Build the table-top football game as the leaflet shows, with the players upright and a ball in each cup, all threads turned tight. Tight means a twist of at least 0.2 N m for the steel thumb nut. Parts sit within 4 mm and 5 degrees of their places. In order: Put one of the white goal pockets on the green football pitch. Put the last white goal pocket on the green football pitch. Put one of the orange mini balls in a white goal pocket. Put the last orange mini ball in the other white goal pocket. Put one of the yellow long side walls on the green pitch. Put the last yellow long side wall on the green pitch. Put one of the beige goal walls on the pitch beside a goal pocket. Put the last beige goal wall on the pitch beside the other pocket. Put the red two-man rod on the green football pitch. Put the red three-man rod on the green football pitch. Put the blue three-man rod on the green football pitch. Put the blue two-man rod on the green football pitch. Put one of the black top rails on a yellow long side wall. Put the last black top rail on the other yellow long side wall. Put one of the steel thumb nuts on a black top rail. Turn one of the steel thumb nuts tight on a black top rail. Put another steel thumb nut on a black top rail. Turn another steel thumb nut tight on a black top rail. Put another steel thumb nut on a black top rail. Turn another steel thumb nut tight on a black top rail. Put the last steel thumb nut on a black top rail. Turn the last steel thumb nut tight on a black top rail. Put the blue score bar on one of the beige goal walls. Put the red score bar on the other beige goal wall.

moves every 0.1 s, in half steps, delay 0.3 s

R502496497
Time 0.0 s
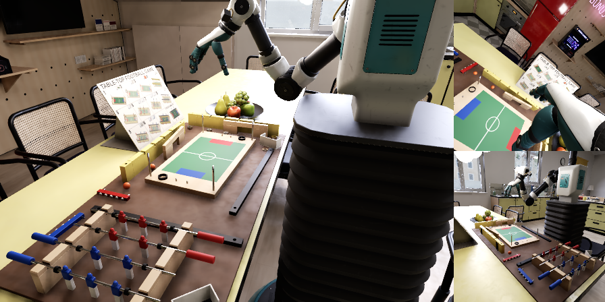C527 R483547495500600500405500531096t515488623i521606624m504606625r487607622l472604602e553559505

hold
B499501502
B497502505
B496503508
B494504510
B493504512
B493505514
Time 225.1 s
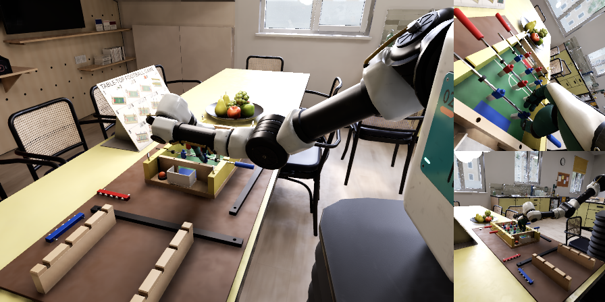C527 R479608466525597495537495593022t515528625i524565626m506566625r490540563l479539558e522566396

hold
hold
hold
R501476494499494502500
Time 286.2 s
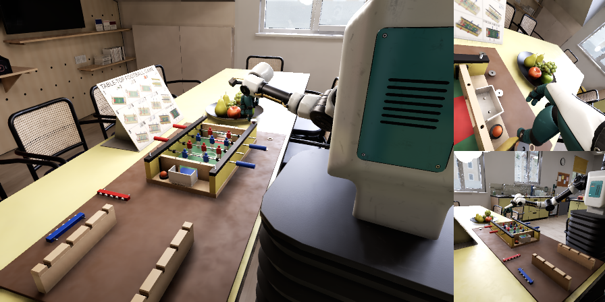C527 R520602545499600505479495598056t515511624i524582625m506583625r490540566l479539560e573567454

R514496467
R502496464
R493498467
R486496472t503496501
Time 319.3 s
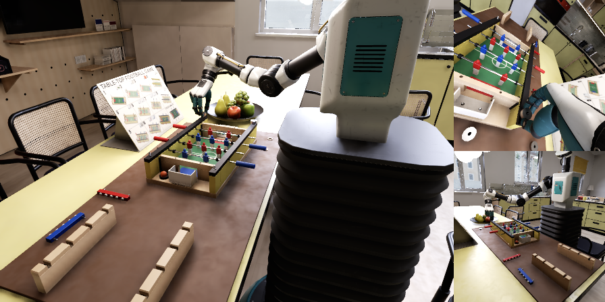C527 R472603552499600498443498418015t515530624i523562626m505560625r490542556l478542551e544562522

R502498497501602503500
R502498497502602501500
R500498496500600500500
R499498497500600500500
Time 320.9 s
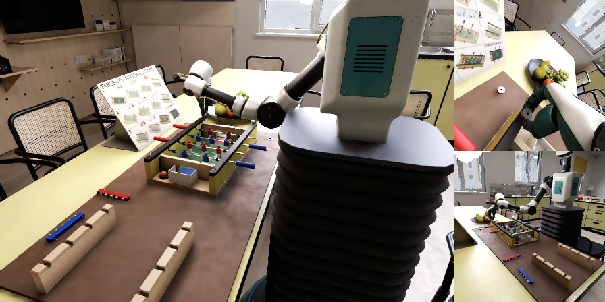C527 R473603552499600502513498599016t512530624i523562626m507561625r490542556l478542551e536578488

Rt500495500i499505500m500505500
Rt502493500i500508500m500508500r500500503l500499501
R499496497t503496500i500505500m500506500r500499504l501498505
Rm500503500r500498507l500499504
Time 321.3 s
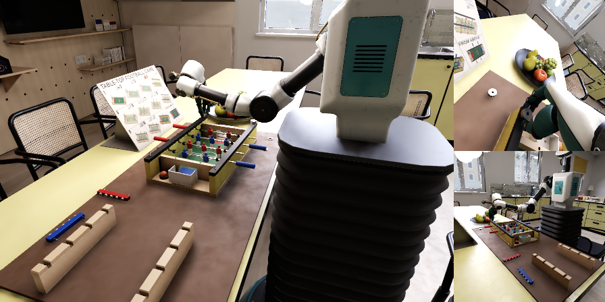C527 R473603552500600502540498592020t512528624i523564626m507563625r490542556l478542551e531575489

R501496498500494500500t501498500i500503500m500503500r500500504l500499503
R502496501500460500500t501498500r500501503l500500502
R502496505502422501500t501495500i501505500m500506500r500500502
R502496505503400499500r500500502l501500502
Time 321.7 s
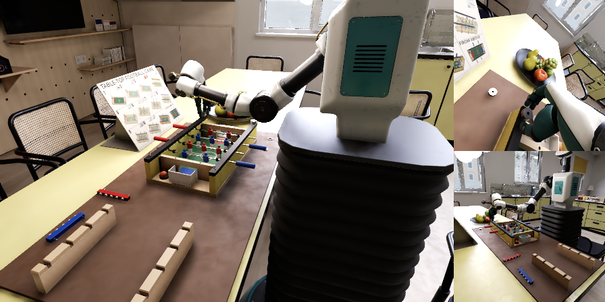C527 R473603552501600502539498592032t514523624i523570625m507570625r490541561l478540555e531574489

R499494506503394499500t500495500i500505500m500505500
R494494503502394501500t500496500i500504500m500504500r500499501l501500502
R492494502501394503500t500495500i500505500m500505500r500499501
R489496499501394503500t500495500i500505500m500504500
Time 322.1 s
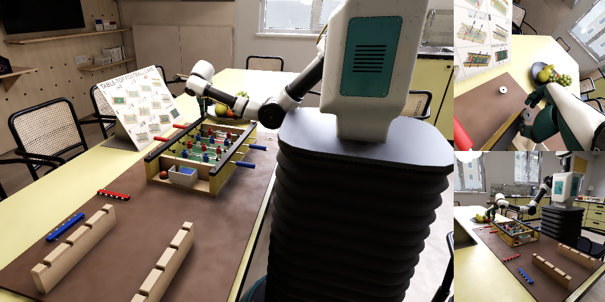C527 R473603553500600503495497600041t515519624i524575626m507576625r490541564l478540557e540581489

R490494497502402501500i500503500
R492494498501436503500r500500501
R489494499501474503500
R480496496
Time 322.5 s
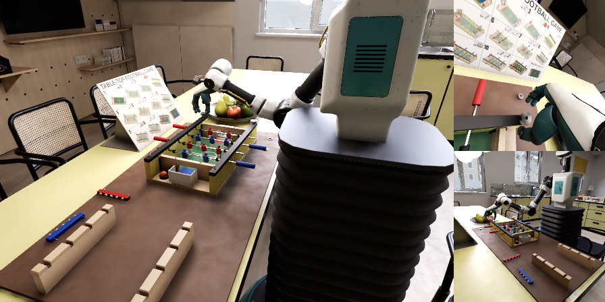C527 R471603554497600503429496570052t515513624i524581626m507581625r490540565l479540559e554585499

R471496491
R469496494
R470496500t501506501
R476496510t500509501
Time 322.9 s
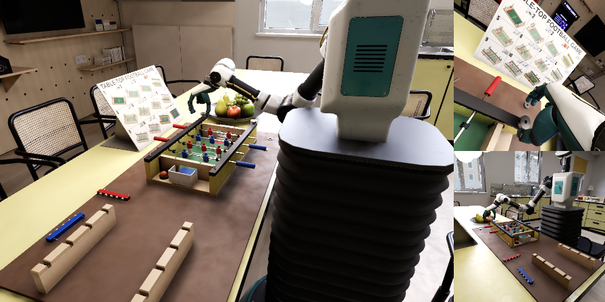C527 R468602554496600503412495547058t515509624i524582626m507582625r490540566l479540559e557583504

R480496519t499510500
R491496525t497509500
R503496527t495507499
R514498524
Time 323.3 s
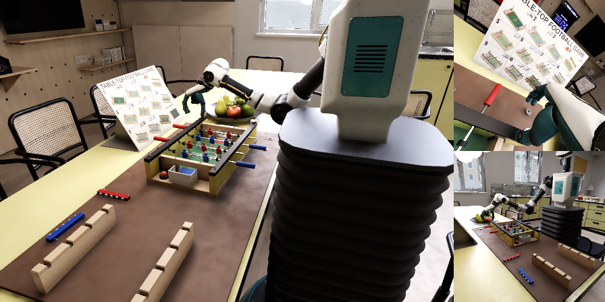C527 R462602553496600502412495548060t518507625i524582626m507582625r490540566l479540559e551582503

R522498519t496500500
R526496507t497496500
R527496497t498495500
R526496487t500493500
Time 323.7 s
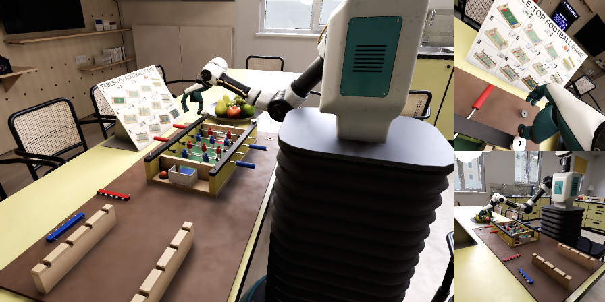C527 R461602558496600502412495548049t516517624i524582626m507582625r490540566l479540559e550579506

R522498478t501491501
R511498472t503490501
R503498470t505491501
R498496478t507495500
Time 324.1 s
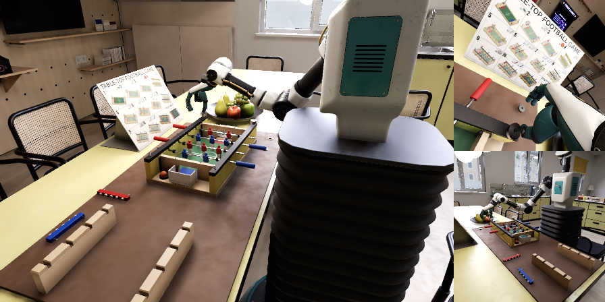C527 R466602560495600503412495548048t512519624i524582626m507582625r490540566l479540559e555581508

R498496487t508498500
Rt507502500
Rt505504500
Rt502505500
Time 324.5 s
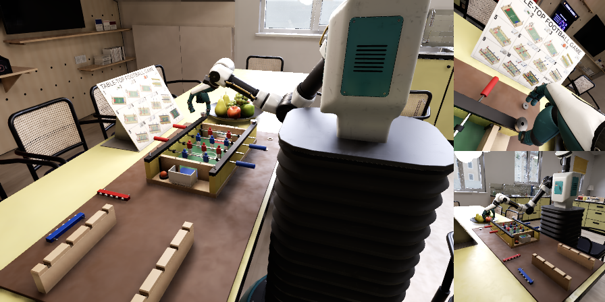C527 R468602555496600503412495547060t511506624i524582626m507582625r490540566l479540559e557583505

Rt501506500
R497496496t500507500
R491496491t499508500
R483496486t499508500
R475496488t500509500
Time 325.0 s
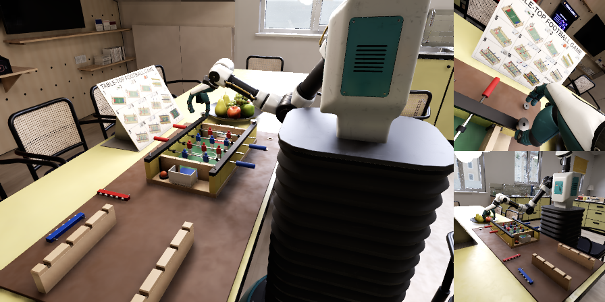C527 R468602555496600503412495548060t518506624i524582626m507582625r490540566l479540559e556583505

R469496494t501511500
R473496508t500512500
R480496519t498511500
R491496525t496507500
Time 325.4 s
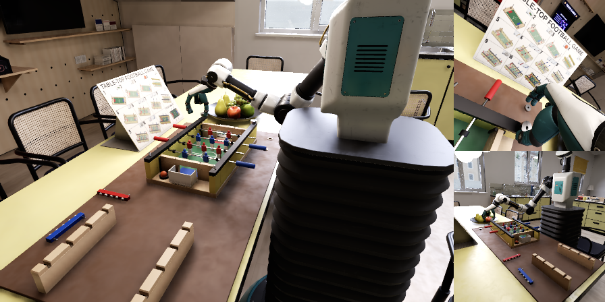C527 R466602553496600502412495548061t516506624i524582626m507582625r490540566l479540559e553583503

R503496524t496502500
R512496520t498497500
R519494515t500494500
R524496506t500492500
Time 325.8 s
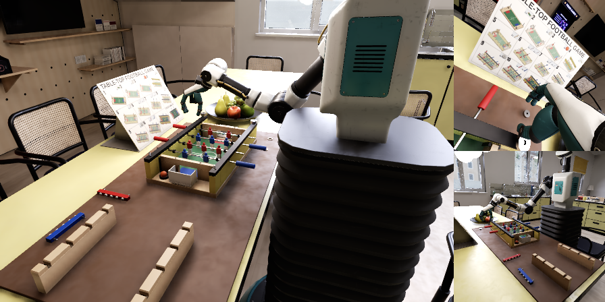C527 R461602556496600502412495548048t517518624i524582626m507582625r490540566l479540559e549580504

R527496497t500492500
R526498487t500490500
R522498476t501489500
R512500470t503488500
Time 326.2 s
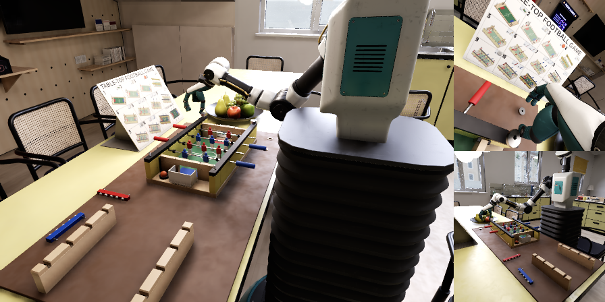C527 R464602560495600503412495548048t515518624i524582626m507582625r490540566l479540559e552580507

R502498467t505491500
R490496469t506495501
R480496475t506500501
R475496488t503503501
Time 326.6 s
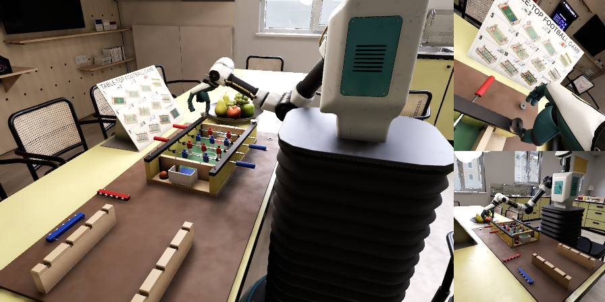C527 R468602557496600503412495548057t511510624i524582626m507582625r490540566l479540559e557582507

R474496497t502505500
R479496509t499506500
R484496516t497507500
R493496521t496506500
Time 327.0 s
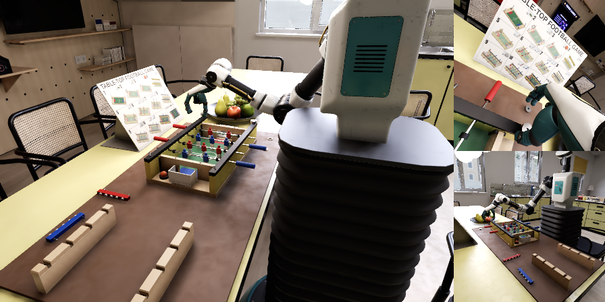C527 R465602553496600502412495548062t518504625i524582626m507582625r490540566l479540559e553583503

R502496526t494507500
R513498526
R522498522t491502499
R529498509t492498499
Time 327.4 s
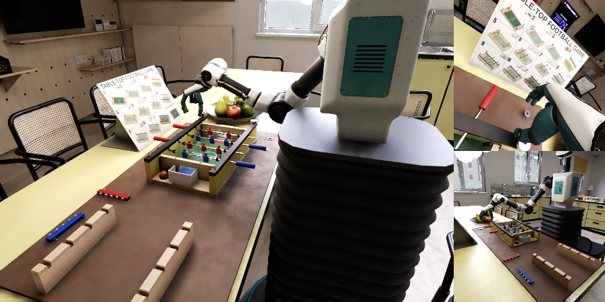C527 R461602555496600502412495548057t521509625i524582626m507582625r490540566l479540559e549580504

R529498498500498500500t494495500
R526496487t498495500
R520496477t501494500
R510496474t502496500
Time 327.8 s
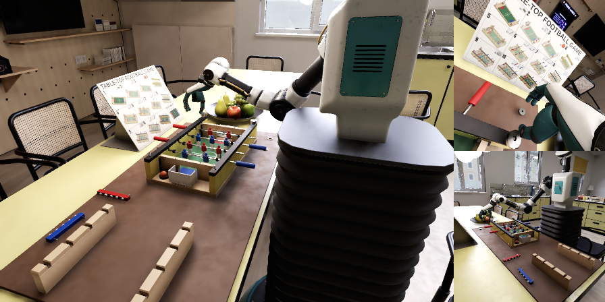C527 R464602560496600503412495548050t513517624i524582626m507582625r490540566l479540559e552580507

R502498471t504496500
R490496472t506497501
R480496475t508499501
R474496485t510503501
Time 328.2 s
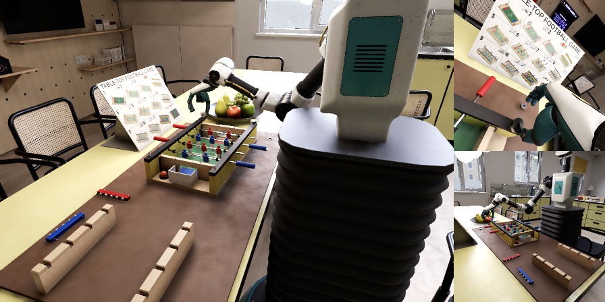C527 R468602557496600503412495547055t508512624i524582626m507582625r490540566l479540559e557582507

R471496495t509507501
R473496508t506510500
R479494518t502510500
R492496523t499507500l500499501
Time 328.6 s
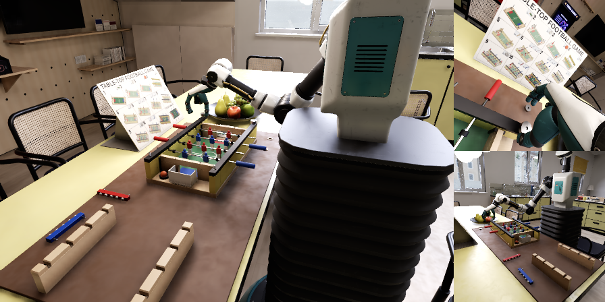C527 R465602553496600502412495547064t514503624i524582626m507582625r490540566l479540559e554583503

R503494524t497504500
R513496521t496500500
R520496518t494497500
R526498507t495495500
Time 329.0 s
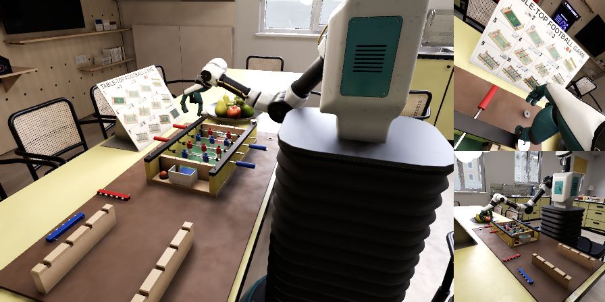C527 R461602556496600502412495547053t520514624i524582626m507582625r490540566l479539559e549580504

R529498498t494493500
R528500486t496491500
R522498476t498490500
R518498467t501490501
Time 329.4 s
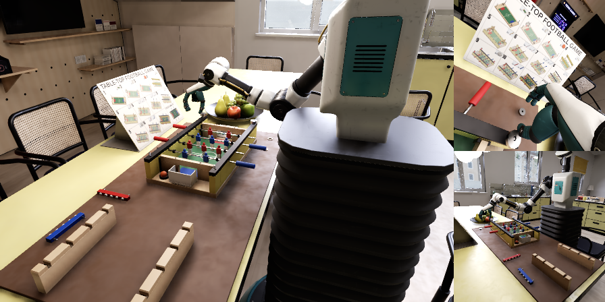C527 R463602560495600502412495547048t517518624i524582626m507582625r490540566l478539560e552580508

R513498464t504492501
R506498473t506495501
R502498488t503502500
Rt501504500
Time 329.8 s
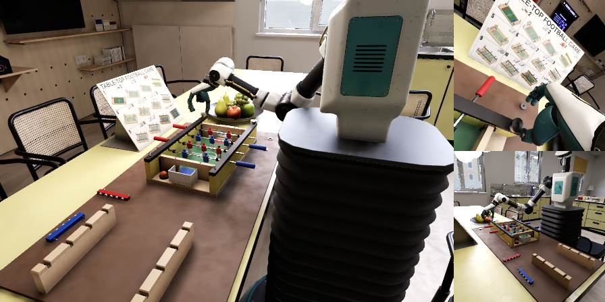C527 R468602557496600503412495547056t509511624i524582626m507582625r490540566l478539560e557582507

Rt500505500
hold
R495496493
R483494481
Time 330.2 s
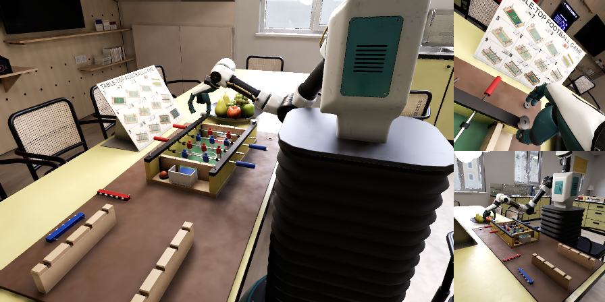C527 R469602554496600502412495547058t515509625i524582626m507582625r490540566l478539560e558583505

R473494483
R468496496t501502499
R470498513t500503499
R478496520
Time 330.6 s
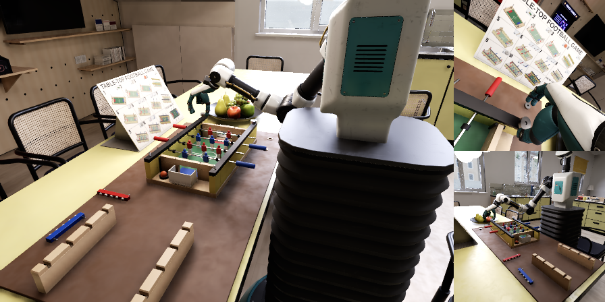C527 R468602553496600502412495547057t514510625i524582626m507582625r490540566l478539560e556583504

R487494523t498506500
R499496527t496505500
R508496527t495504500
R517498523t494501500
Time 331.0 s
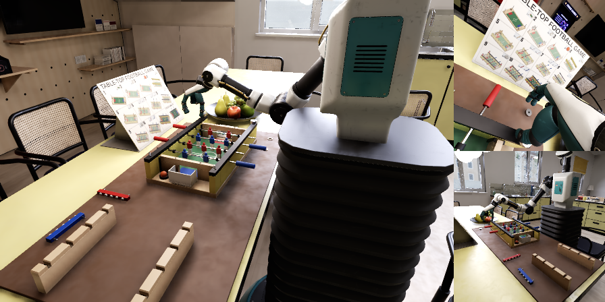C527 R462602554496600502412495547058t518509624i524582626m507582625r490540566l478539560e550581503

R524496514t494499500
R530498503t496497500
R528496490t498495500
R524498481t499493500
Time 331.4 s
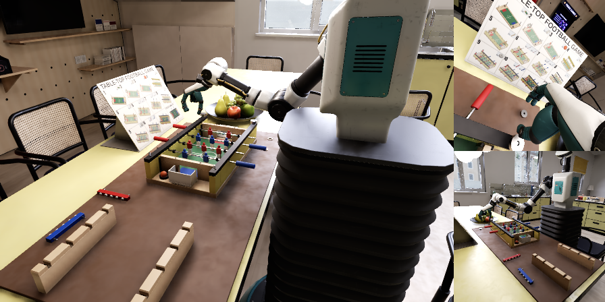C527 R461602558496600502412495548051t518516624i524582626m507582625r490540566l478539560e550579506

R515498476t501494500
R508498473t504493501
R496496470t506494501
R484496471t508496501
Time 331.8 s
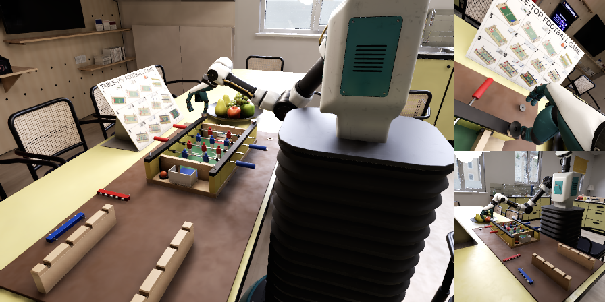C527 R467602559495600503412495547051t510516624i524582626m507582625r490540566l478539560e555581508

R476496478t509500501
R472496489t509504501
R473496503t506507500
R478496515t502507500
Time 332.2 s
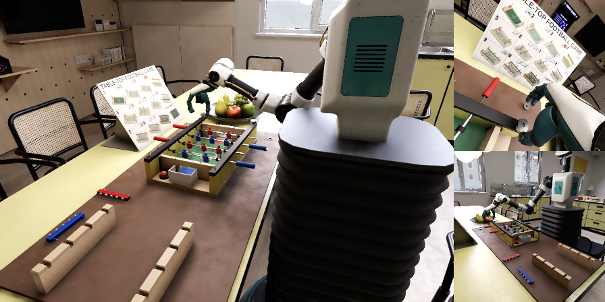C527 R467602554496600502412495547062t510505624i524582626m507582625r490540566l478539560e555583505

R487494520t499507500
R496496523t497505500
R508496523t495503500
R516496520t495501499
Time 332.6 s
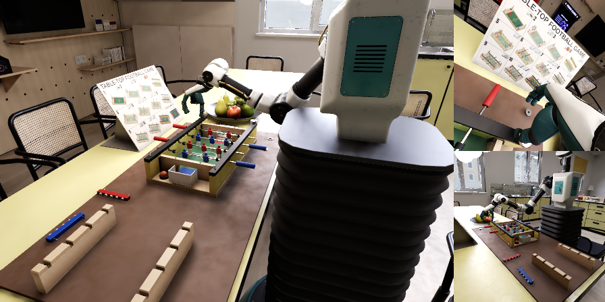C527 R462602553496600502412495547059t520508625i524582626m507582625r490540566l478539560e550581503

R524496514t494498499
R528498504t494496500
R530498491t495493500
R524498481t498492500
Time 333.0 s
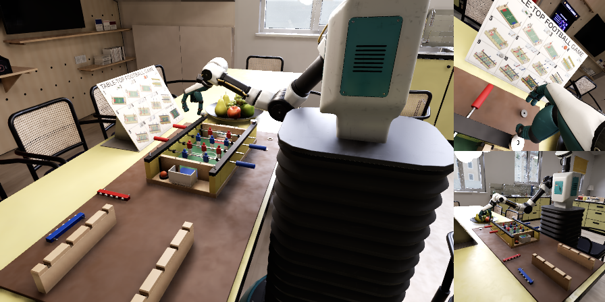C527 R462602559496600502412495547050t519517624i524582626m507582625r490540566l478539560e550579506

R517498473t500490501
R506498469t503491501
R495496468t505493501
R484496471t507496500
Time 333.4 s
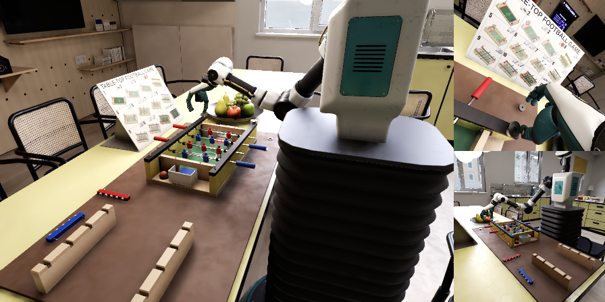C527 R467602559495600503412495547050t511517623i524582626m507582625r490540566l478539560e556581508

R477496480t508500500
R474496490t508504501
R472494501t505508501
R477496512t502508500
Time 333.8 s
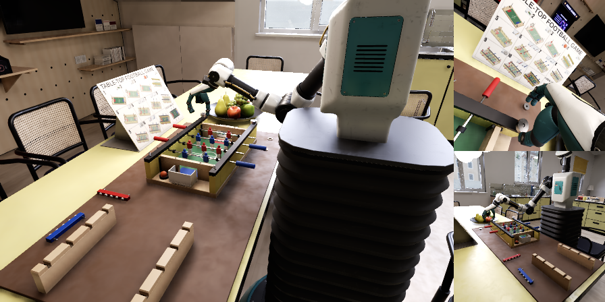C527 R467602554496600503412495547062t510504624i524582626m507582625r490540566l478539560e555583505

R487496520t499508500
R498496524t497506500
R508496523t495504500
R516496520t494501500
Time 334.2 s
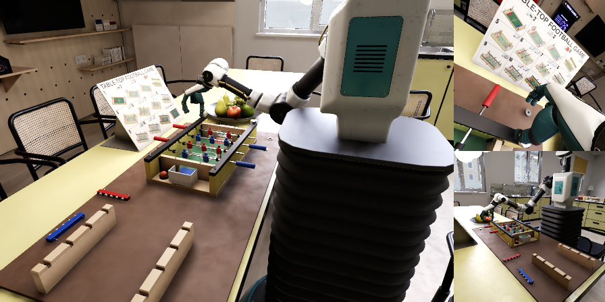C527 R461602554496600502412495547059t520508625i524582626m507582625r490540566l478539560e550581503

R524496514t493498500
R529496502t495496500
R528498490t496494500
R524498481t498492500
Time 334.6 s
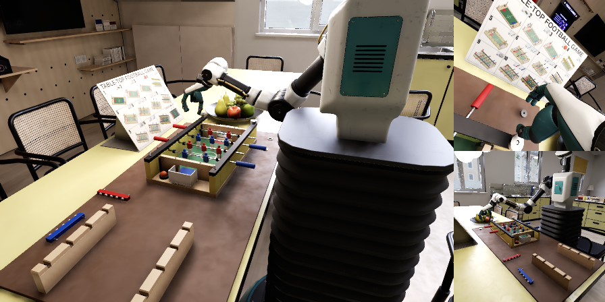C527 R462602559496600502412495548050t518516624i524582626m507582625r490540566l478539560e550579507

R520498472t500491500
R515498465t503490500
R509498466t505492500
Rt507496500
